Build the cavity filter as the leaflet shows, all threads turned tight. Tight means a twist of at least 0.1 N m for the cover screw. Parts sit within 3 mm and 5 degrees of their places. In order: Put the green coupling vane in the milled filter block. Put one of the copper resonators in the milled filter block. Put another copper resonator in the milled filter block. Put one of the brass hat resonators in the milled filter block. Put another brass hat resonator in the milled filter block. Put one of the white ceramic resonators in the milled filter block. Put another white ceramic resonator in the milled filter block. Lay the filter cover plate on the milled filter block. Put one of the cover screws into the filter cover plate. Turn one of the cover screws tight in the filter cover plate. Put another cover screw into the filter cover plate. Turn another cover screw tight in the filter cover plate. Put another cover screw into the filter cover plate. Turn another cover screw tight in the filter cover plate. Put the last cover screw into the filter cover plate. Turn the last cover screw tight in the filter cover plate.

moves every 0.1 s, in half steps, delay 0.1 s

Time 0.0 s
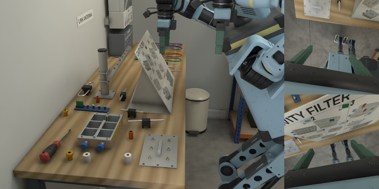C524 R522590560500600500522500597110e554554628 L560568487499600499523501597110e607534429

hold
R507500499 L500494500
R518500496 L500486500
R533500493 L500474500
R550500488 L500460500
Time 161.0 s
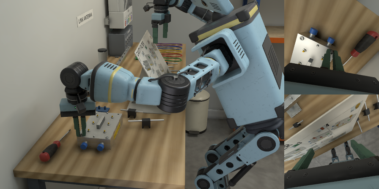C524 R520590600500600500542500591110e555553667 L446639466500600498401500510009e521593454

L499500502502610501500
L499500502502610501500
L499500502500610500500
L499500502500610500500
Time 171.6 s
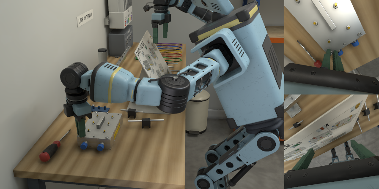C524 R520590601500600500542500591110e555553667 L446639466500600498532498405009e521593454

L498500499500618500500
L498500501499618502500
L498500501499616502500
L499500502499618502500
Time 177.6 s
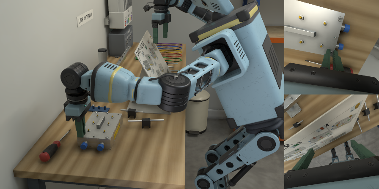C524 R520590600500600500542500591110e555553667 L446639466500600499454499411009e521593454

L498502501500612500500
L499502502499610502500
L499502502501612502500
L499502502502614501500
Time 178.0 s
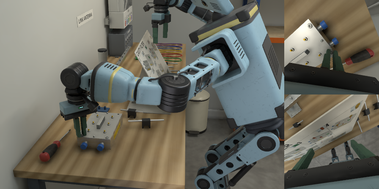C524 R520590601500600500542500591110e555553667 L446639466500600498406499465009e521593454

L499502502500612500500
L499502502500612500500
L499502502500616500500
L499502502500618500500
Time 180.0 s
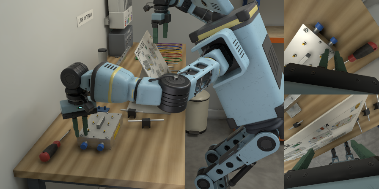C524 R520590601500600500542500591110e555553667 L446639466500600499417500444018e521593454

L500502500500392500500
L500500500500410500482
L500500500500452500500
hold
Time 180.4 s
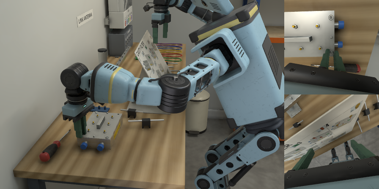C524 R520590600500600500542500591110e555553667 L446640466500600499466499406010e521593454

hold
hold
hold
L500500500500544500500
L500500500500590500500
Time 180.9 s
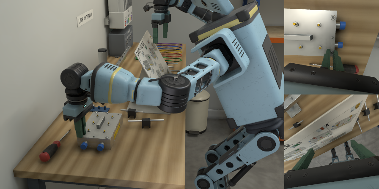C524 R520590601500600500542500591110e555553667 L446640466500600499454499411009e521593454

L500500500500606500500
L500500500500606500500
L500500500499606502500
L500500500499606502500
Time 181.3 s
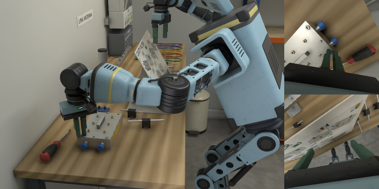C524 R520590601500600500542500591110e555553667 L446640466500600499404500471009e521594454

L500500500500606500500
L500500500500602500500e498496499
L500500500500458500500
hold
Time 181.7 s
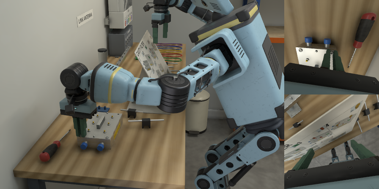C524 R520590601500600500542500591110e555553667 L446640466500600499402500517009e521593454

L500500500500444500500
hold
hold
L500504500500500500510
L500508500500500500509
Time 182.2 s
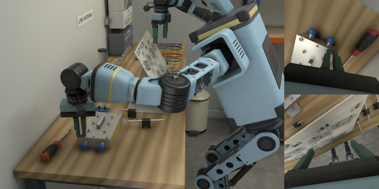C524 R520590601500600500542500591110e555553667 L446640466500600499400500493009e521593454

hold
L500506500500500500482
hold
hold
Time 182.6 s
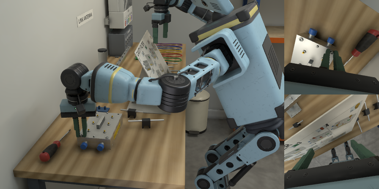C524 R520590601500600500542500591110e555553667 L446640466500600499400500492010e521593454

hold
L500506500500510500500
L500506500500550500500
L500506500500594500500
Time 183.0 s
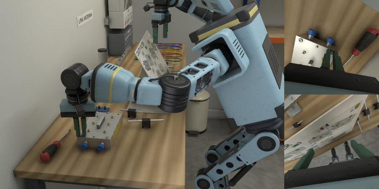C524 R520590601500600500542500591110e555553667 L446640466500600499400500508009e521593454

L500506500500616500500
L500506500500610500500
L500506500500572500500
L498506499
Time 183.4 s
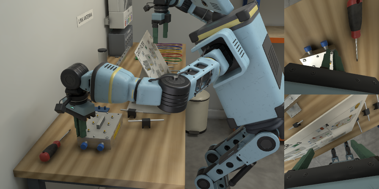C524 R520590601500600500542500591110e555553667 L446640466500600499431501572010e521593454

hold
hold
L498502499500500500500
hold
hold
hold
L500500500
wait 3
L500500500500500500510
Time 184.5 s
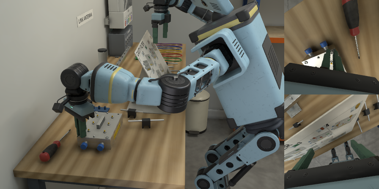C524 R520590601500600500542500591110e555553667 L446640466500600499431501572010e521593454

L500500500500500500509
hold
hold
L498498499
L498488499500502500500
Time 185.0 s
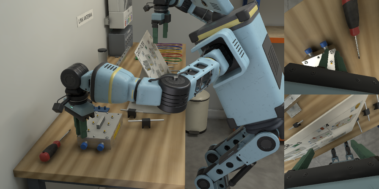C524 R520590601500600500542500591110e555553667 L446640466500600499431501572019e521593454

L499474504
L499456518499498502500
L499448533500488500500
L499468546500460500500
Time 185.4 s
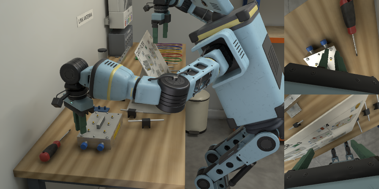C524 R520590600500600500542500591110e555553667 L446633469500600499430501571019e519593455

L498492556501434498505
L498502570501422498500
L499504583500420500500
L500506585500420500500
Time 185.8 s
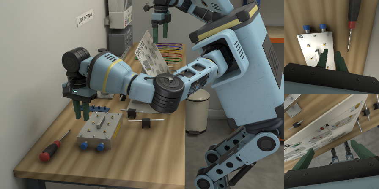C524 R520590600500600500542500591110e555553667 L446630483500600499405501530024e514597459

L498504585501420498500
L497504587501422498500
L497504587500422500500e466514536
L498504585500422500500e469504535
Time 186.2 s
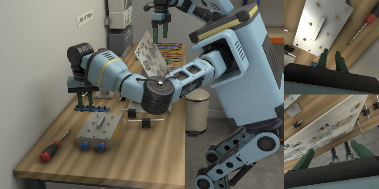C524 R520590601500600500542500591110e555553667 L445632502500600499404500471024e507601467

L497504587502420499500e468498537
L497504589502420499500e467494540
L497504587500420500500e469492541
L499504581500424500500e471496542
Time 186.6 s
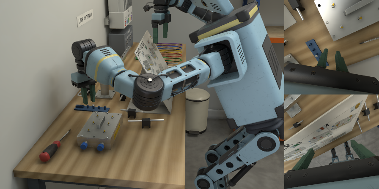C524 R520590601500600500542500591110e555553667 L444633521500600500437500422024e500600476

L499504575500430500500e474494540
L498504556500448500500e480494532
L499502533500468500500
L500502515
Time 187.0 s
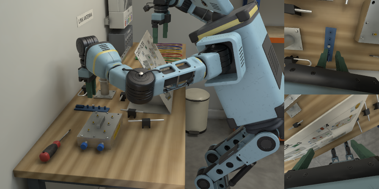C524 R520590601500600500542500591110e555553667 L444633535500600499477499403024e496599483

L501500504502496499500
hold
L501500498500500500500
L501504498
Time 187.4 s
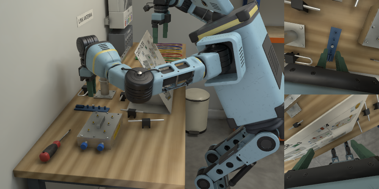C524 R520590601500600500542500591110e555553667 L444633537500600500481500402024e495599484

L501512498
L501522498
L501534498500498500500
L501542498
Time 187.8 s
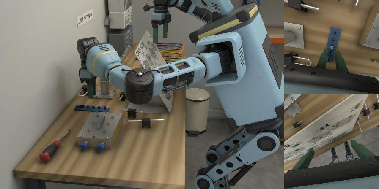C524 R520590601500600500542500591110e555553667 L444637536500600500481500402024e496601483

L501538498
L498528499
L500520500
L500516500
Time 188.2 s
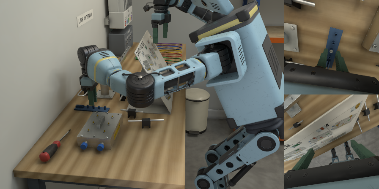C524 R520590601500600500542500591110e555553667 L444645536500600500482500402024e497603482

L500508500
hold
L500500500500500500477
hold
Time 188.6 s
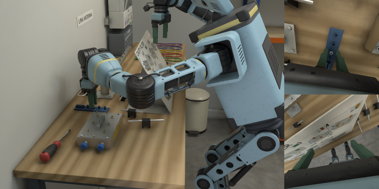C524 R520590601500600500542500591110e555553667 L444646536500600500482500402024e497604482

hold
hold
hold
hold
L500486500
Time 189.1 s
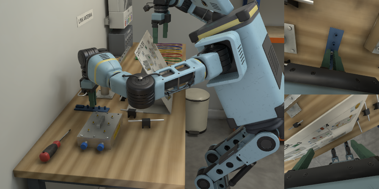C524 R520590601500600500542500591110e555553667 L444646536500600500482500402010e497604482

L501468498
L509444492
L516430482500496500500
L524446476498472499500
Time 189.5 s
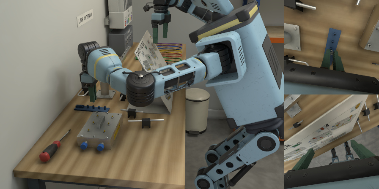C524 R520590601500600500542500591110e555553667 L446635534500600500483500401010e497600481

L529474471498446499500
L536492463498432499500
L542498456501424498500
L547500453501422498500
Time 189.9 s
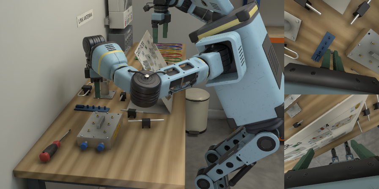C524 R520590601500600500542500591110e555553667 L454631526499600499531499405010e503598472

L550502450498420499500
L551500448498420499500
L553500449501422498500
L553502449501422498500
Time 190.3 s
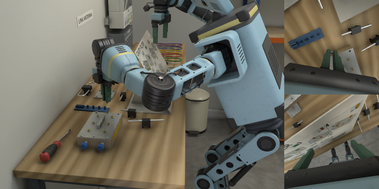C524 R520590601500600500542500591110e555553667 L465632515500600499579499438010e514595460

L550502450499422498500
L538504463498436499500
L524510476500456500500
L513520485501476498500
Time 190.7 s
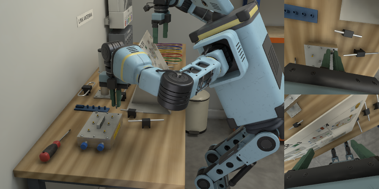C524 R520590601500600500542500591110e555553667 L473633507500600498598500482010e524590452

L507526492
L503518497
hold
hold
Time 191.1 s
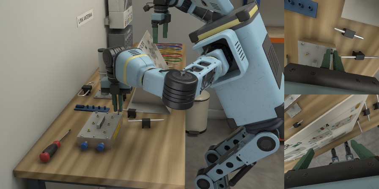C524 R520590601500600500542500591110e555553667 L474636505501600498599499485010e526589451

hold
L499504502
L499508502501500502500
L499512502
L500512500
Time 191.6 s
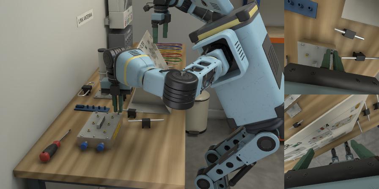C524 R520590601500600500542500591110e555553667 L474638506500600499599500485010e526589451

L500512500
L500510500
L500506500
L500500500
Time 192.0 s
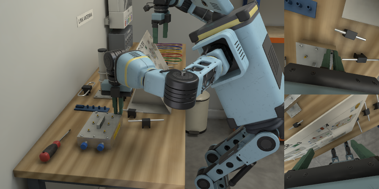C524 R520590601500600500542500591110e555553667 L474639506500600499599500485010e526589450

hold
hold
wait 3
L500500500500550500500
L500500500500598500500
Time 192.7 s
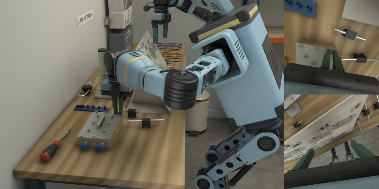C524 R520590601500600500542500591110e555553667 L474639506500600499596500471010e526589450

L500500500500614500500
L500500500500614500500
L500500500500616500500
L500500500500618500500
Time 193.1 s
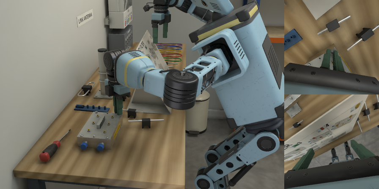C524 R520590601500600500542500591110e555553667 L474639506500600499540499408010e526589451

L500500500500618500500
L500500500500616500500
L500500500500616500500
L500500500500616500500
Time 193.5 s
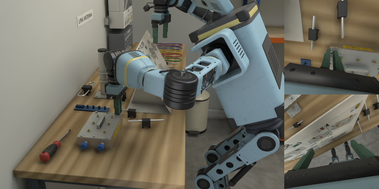C524 R520590601500600500542500591110e555553667 L474639506500600499454499411010e526589451

L500500500500616500500
L500500500500616500500
L500500500502616501500
L500500500502616501500
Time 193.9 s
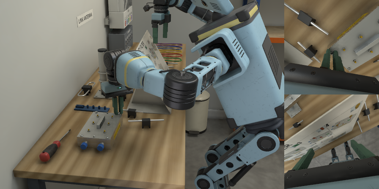C524 R520590601500600500542500591110e555553667 L474639506500600499402500478010e526589450

L500500500500616500500
L500500500500618500500
L500500500500616500500
L500500500500616500500
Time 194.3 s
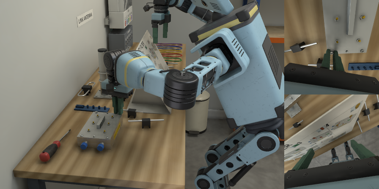C524 R520590601500600500542500591110e555553667 L474639506500600499421501561010e526589450

L500500500500616500500
L500500500500616500500
L500500500500616500500
L500500500500616500500
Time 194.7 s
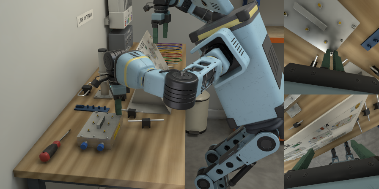C524 R520590601500600500542500591110e555553667 L474639506500600499497501600010e526589451

L500500500502616501500
L500500500502600501510
L500498500500518500508
L500496500500430500500
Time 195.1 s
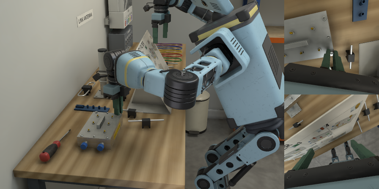C524 R520590601500600500542500591110e555553667 L474639506500600499551501586018e526589450

L500496500500390500500
L500498500500382500500
L500498500500382500500
L498498499500384500500
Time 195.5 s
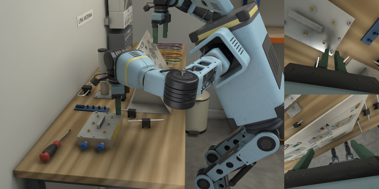C524 R520590601500600500542500591110e555553667 L474638506500600499468501595018e526589450

L500500500500382500500
L500500500500380500500
L500500500500384500500
L500500500500386500500
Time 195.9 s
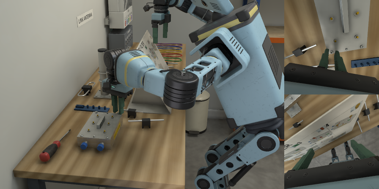C524 R520590601500600500542500591110e555553667 L474638506500600498406500535018e526589450

L500500500500386500500
L500500500500388500500
L500500500500386500500
L500500500500384500500
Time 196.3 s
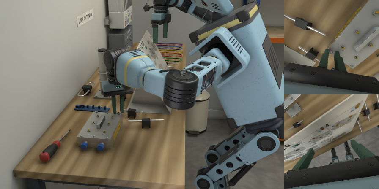C524 R520590601500600500542500591110e555553667 L474638506500600498412499452018e526589451

L500500500500384500500
L500500500500384500500
L500500500500382500500
L500500500500382500500
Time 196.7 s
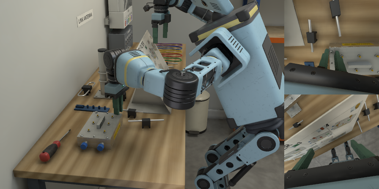C524 R520590601500600500542500591110e555553667 L474638506500600499481499402018e526589451

L500500500500380500500
L500500500500382500500
L500500500500382500500
L500500500500382500500
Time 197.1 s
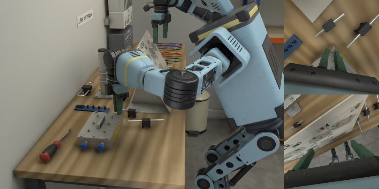C524 R520590601500600500542500591110e555553667 L474638506500600499565499424018e526589450

L500502500498384499500
L500504500498382499500
L500504500500380500500
L500504500500386500500
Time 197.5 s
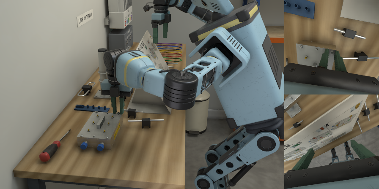C524 R520590601500600500542500591110e555553667 L474639506500600498600500503018e526589451

L500506500500422500500
L500510500500468500500
L500508500
hold
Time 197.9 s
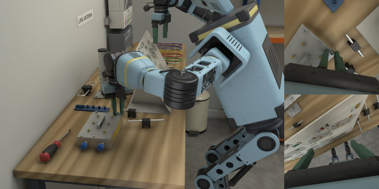C524 R520590601500600500542500591110e555553667 L474640506500600498593501537018e526589450

hold
L500498500
L500494500
L500494500
L502496501500502500482
hold
